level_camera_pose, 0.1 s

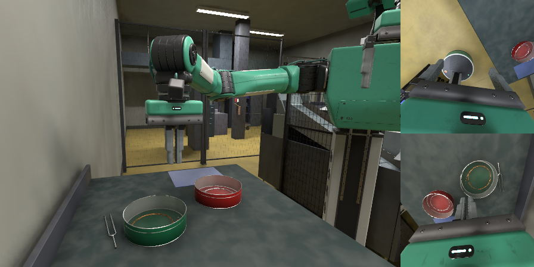R -54 130 430, -1 100 1, -94 -1 -34, 6. L 379 -31 393, 0 100 0, -90 0 45, 110. Camera 275, 0 18 98, 100 -1 0
R486533358499600501406499466006 L595492348500600500410500545110

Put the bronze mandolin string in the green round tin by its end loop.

done
